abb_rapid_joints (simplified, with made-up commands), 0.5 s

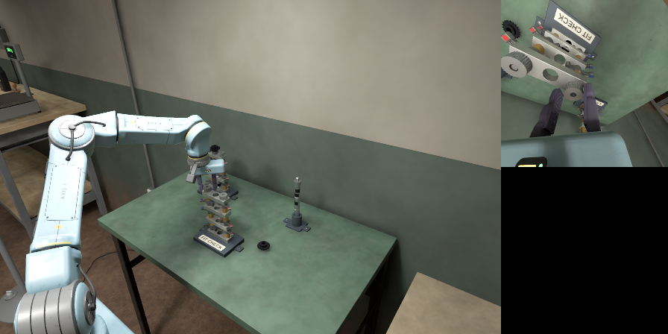R joints -55 54 -73 91 -100 -89 136, 584 146 203, 1 1 -100, -70 72 0, 33. Torso joints 492. Base. Camera -26 -592 767, 67 58 -47, 63 -77 -5
MoveAbsJ [-55.3,53.7,-72.7,91.4,-100.4,-89.3,136.5], v10, fine, tool0;
g_MoveTo 33.4;
Set_torso [492.2];
Set_base [0.0,0.0,0.0];

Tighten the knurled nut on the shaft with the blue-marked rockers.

MoveAbsJ [-53.3,49.4,-67.6,93.3,-106.9,-83.7,80.3], v50, fine, tool0;
Set_torso [493.3];
Set_base [0.1,0.0,0.0];
